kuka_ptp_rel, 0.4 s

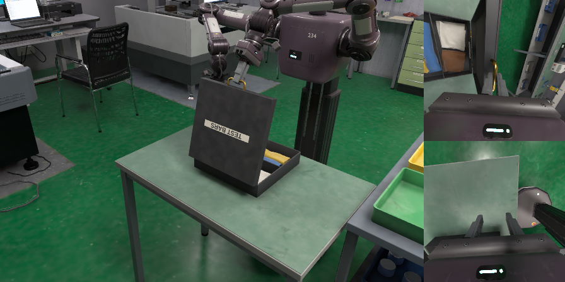R joints 116 64 -129 124 -72 1 57, 379 -276 130, 0 0 -100, -100 0 0, 52. L joints 134 10 -117 86 -66 11 78, 613 18 393, 56 0 -83, 82 2 56, 8. Torso joints 711. Base. Camera 1538 732 797, -65 -58 -48, -67 74 1

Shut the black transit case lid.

L: PTP_REL {A1 1.09, A2 2.80, A3 3.30, A4 9.53, A5 -2.77, A6 -1.72, A7 6.02}
L: GRIP(5.1)
